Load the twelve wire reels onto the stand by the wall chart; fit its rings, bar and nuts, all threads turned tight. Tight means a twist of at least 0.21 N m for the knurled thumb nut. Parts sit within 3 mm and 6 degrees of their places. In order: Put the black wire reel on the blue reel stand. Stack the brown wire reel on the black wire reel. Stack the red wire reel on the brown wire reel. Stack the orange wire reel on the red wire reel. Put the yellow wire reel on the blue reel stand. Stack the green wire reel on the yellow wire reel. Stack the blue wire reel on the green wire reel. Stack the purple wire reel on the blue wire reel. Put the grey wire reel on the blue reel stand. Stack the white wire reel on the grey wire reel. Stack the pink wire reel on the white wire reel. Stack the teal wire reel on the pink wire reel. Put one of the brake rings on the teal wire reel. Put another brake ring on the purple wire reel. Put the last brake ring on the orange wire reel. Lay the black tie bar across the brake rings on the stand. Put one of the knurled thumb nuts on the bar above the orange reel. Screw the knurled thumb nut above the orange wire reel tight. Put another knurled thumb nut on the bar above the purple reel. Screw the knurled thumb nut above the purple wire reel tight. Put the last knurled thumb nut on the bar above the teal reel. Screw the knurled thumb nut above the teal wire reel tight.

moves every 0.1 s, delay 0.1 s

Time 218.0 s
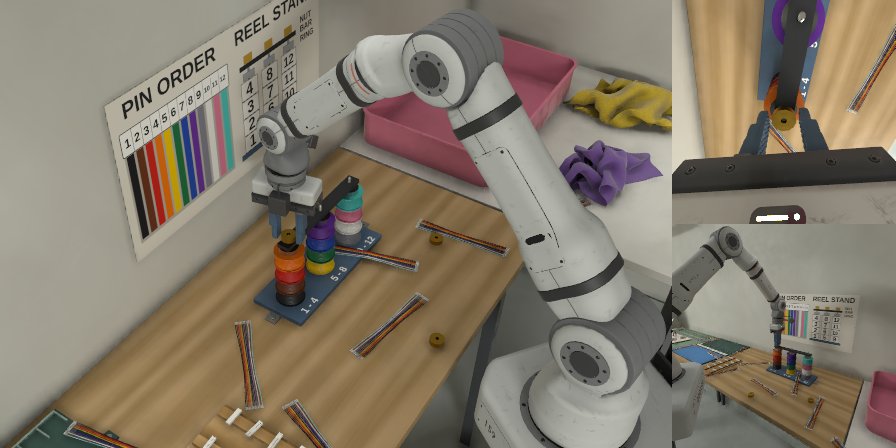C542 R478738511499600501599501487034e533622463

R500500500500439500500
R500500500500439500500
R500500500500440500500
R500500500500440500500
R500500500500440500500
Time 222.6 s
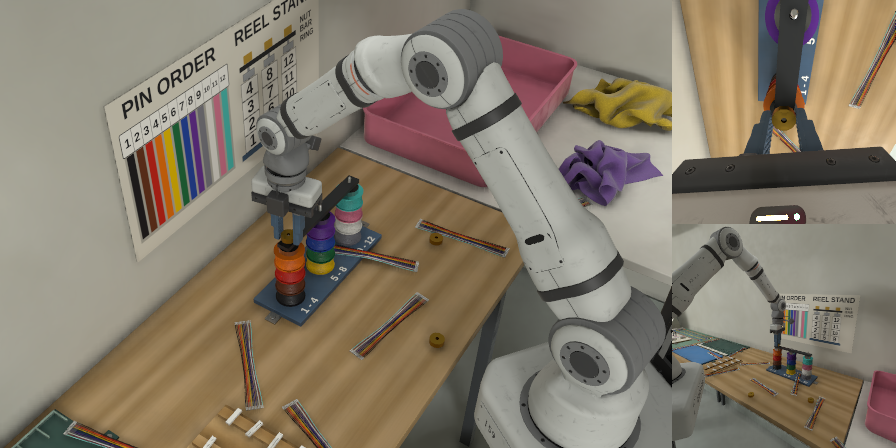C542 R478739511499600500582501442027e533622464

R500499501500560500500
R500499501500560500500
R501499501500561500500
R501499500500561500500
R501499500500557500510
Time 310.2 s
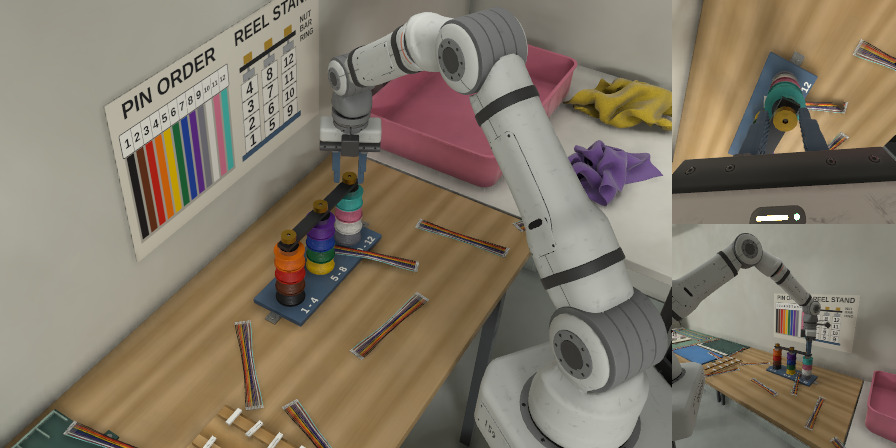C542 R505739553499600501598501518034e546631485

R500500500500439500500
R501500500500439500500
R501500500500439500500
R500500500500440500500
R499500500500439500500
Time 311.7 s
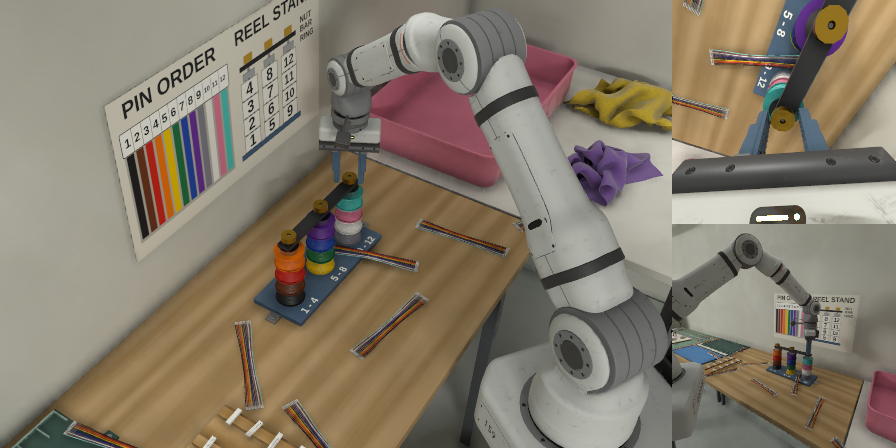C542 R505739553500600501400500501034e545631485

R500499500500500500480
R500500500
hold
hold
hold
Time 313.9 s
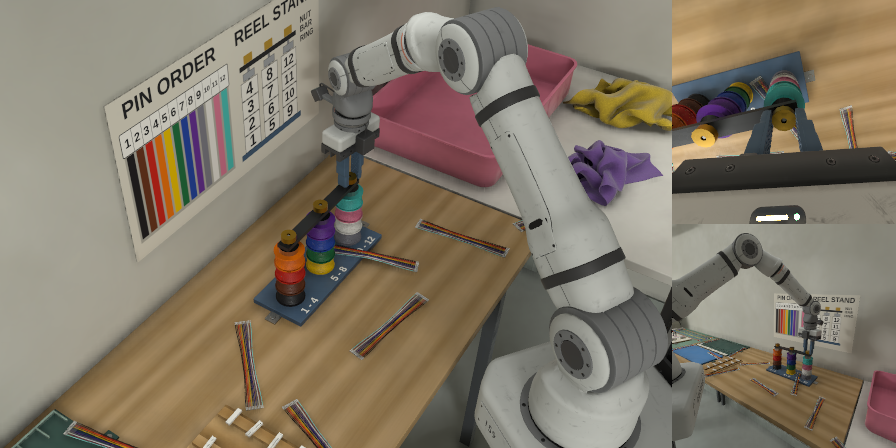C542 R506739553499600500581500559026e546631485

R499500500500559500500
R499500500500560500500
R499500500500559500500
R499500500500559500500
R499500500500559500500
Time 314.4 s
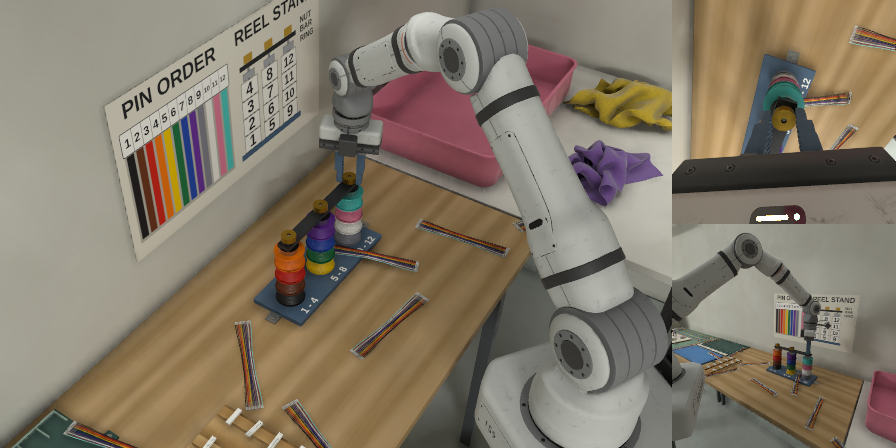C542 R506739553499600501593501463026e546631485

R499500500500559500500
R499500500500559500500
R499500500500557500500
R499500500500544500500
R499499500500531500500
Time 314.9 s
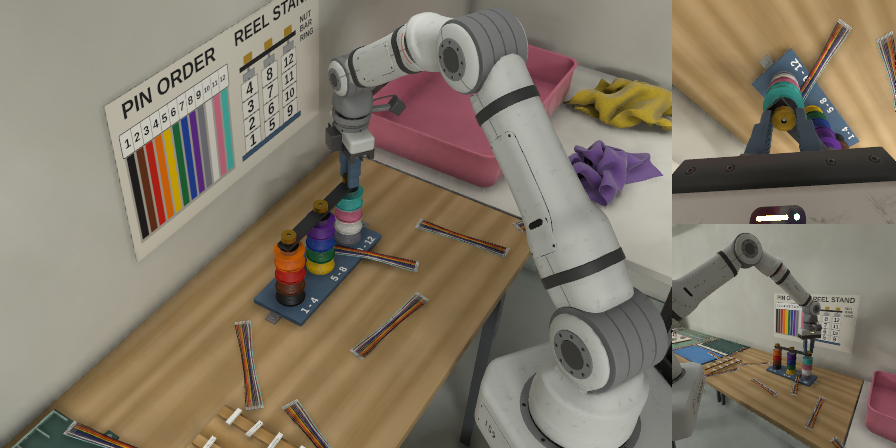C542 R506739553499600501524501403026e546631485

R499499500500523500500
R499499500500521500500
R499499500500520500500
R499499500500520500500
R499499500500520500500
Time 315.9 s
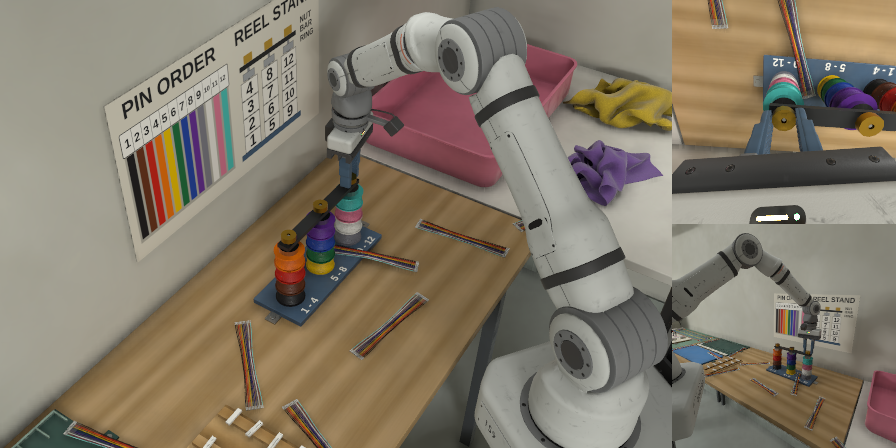C542 R506739553500600501454501411026e545631485

R499499500500521500500
R500500500500498500500
hold
hold
hold
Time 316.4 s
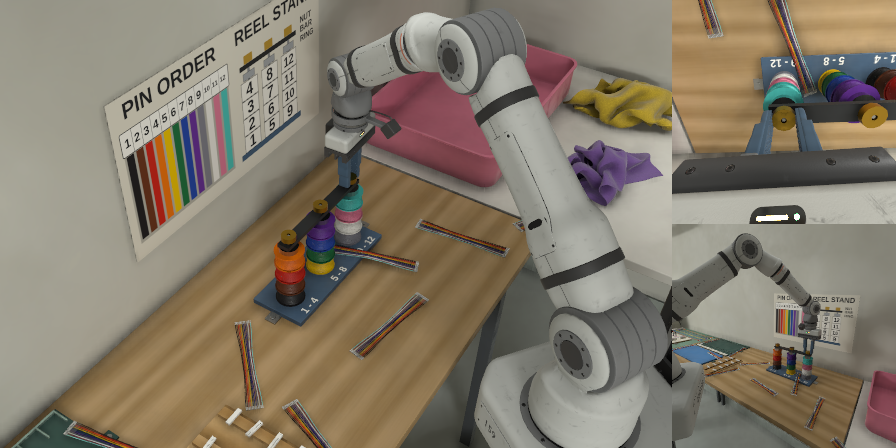C542 R506739553500600501450501414025e545631485

hold
R500500500500505500500
R500500500500509500500
R500500500500508500500
hold
hold
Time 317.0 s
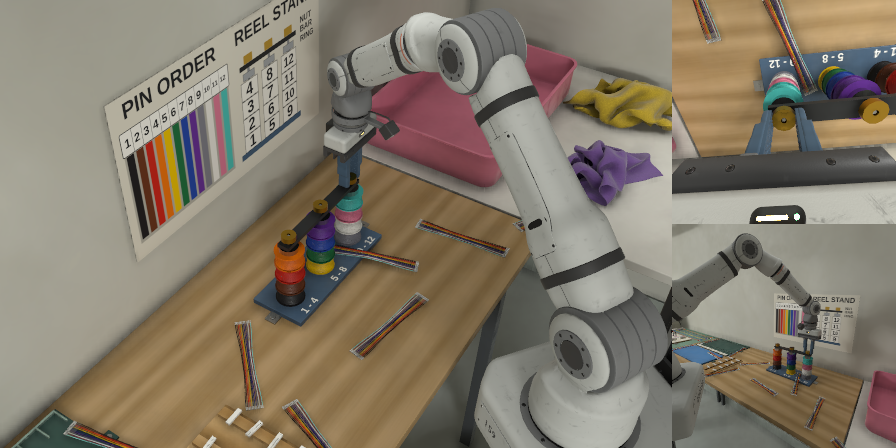C542 R506739553500600501444500417025e545631485

R500500500500502500515
hold
hold
hold
R500498500
R501491499
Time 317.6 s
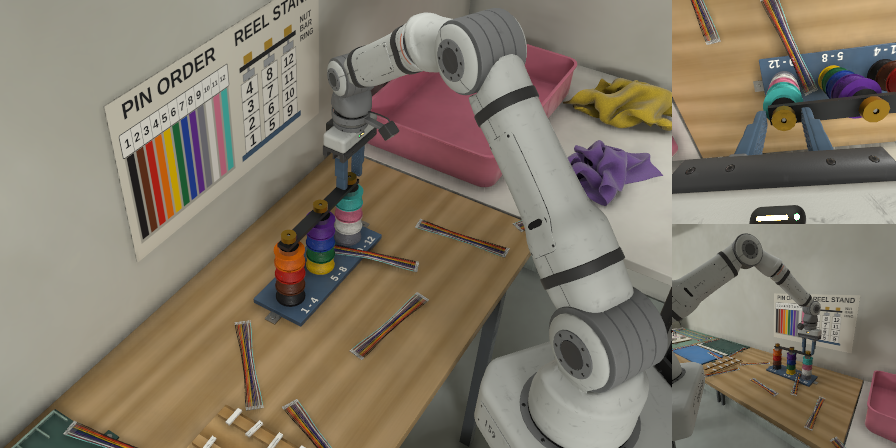C542 R506739553500600501443500418040e545631485

R504482497
R515474490
R527472483
R537473477
R540477475
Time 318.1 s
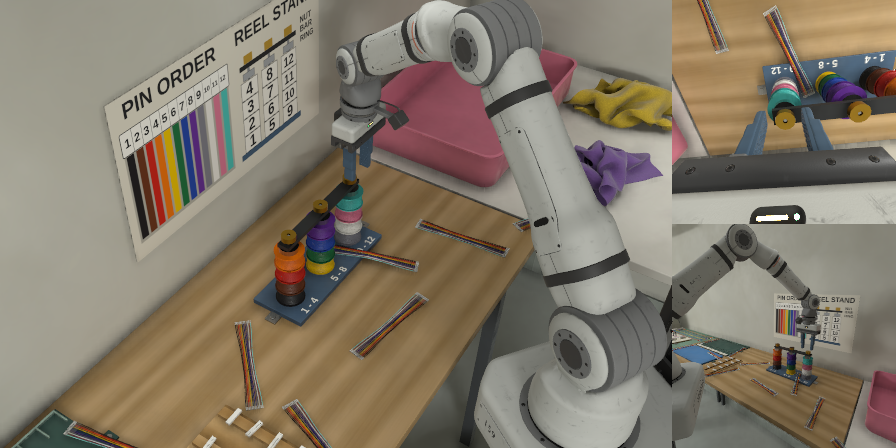C542 R513729548500600501443501418040e553621478

R539480475
R535482477
R527487483
R517492489
R508497495
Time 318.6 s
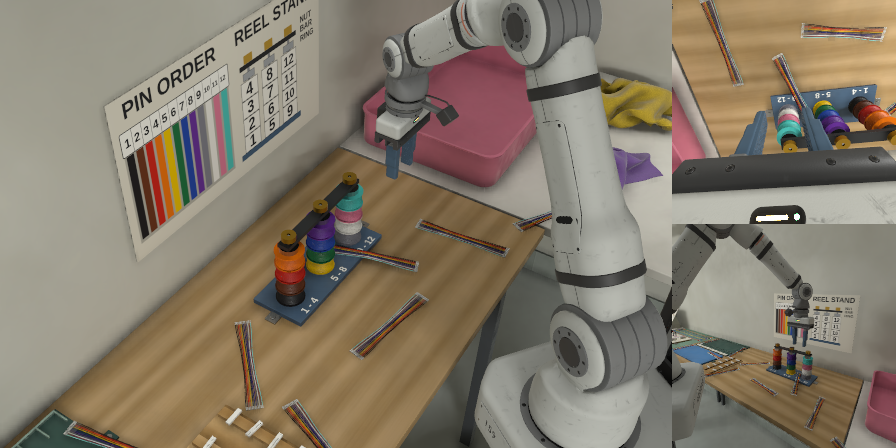C542 R530720537500600501443501418040e563610467

hold
hold
hold
hold
hold
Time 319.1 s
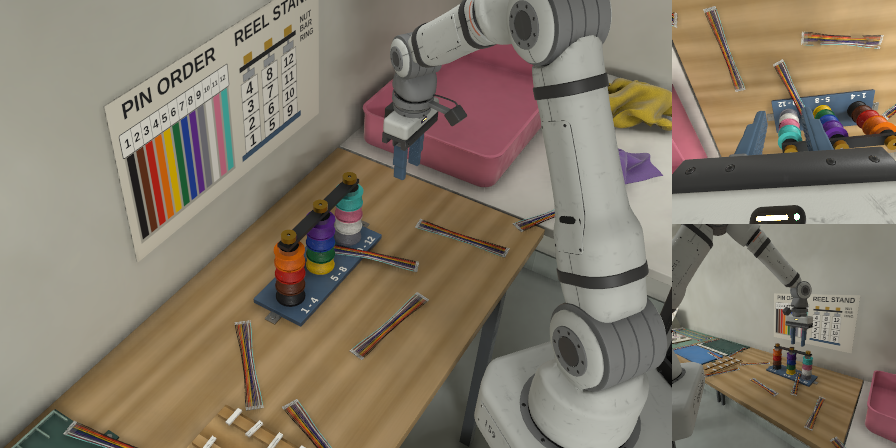C542 R531720537500600501443501418040e563610467

hold
hold
hold
hold
hold
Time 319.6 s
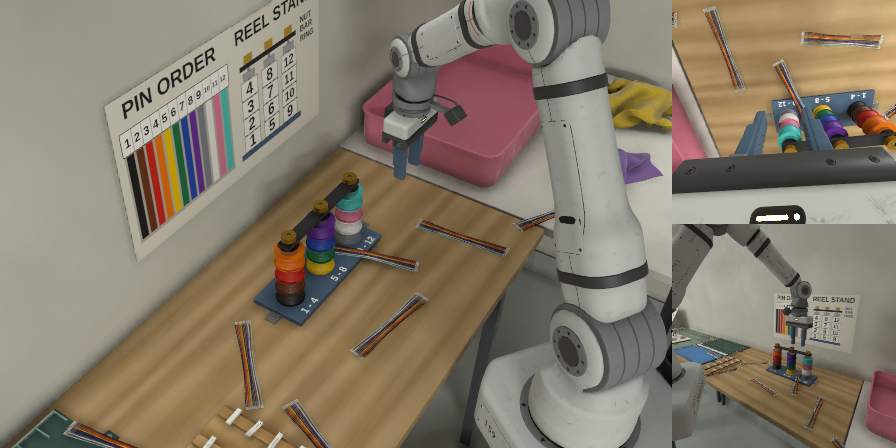C542 R531720537500600501443501418040e563610467

done
